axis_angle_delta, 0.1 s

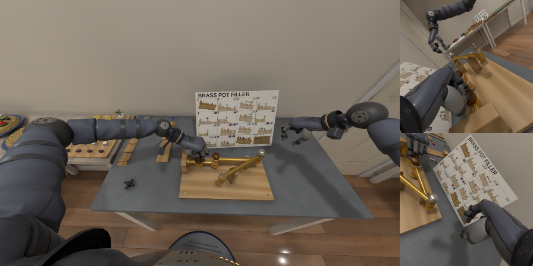R 540 -301 181, 0 0 -100, 71 70 0, 22, tips 15 29 124, 23 66 126, 7 65 125, -10 40 66, -22 39 60. L 447 56 83, -9 -33 -94, -2 94 -33, 0, tips 21 -44 81, 16 -57 127, 7 -44 74, -10 -40 66, -23 -39 60. Base. Camera 129 12 609, 67 11 -74, 16 -99 0

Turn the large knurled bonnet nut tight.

right position: 0.0 0.1 0.0; rotation: -0.86 -0.49 -0.13 0.1; thumb: 0.0 0.0 0.0; index: 0.0 0.0 0.0; middle: 0.0 0.0 0.0; ring: 0.0 0.0 0.0; little: 0.0 0.0 0.0
left position: -1.7 1.7 -0.1; rotation: 0.54 0.80 -0.27 0.1; thumb: 0.0 0.0 0.0; index: 0.1 0.8 -0.2; middle: 0.0 0.0 0.0; ring: 0.0 0.0 0.0; little: 0.1 0.0 0.0
base: 0.0 0.0 0.0
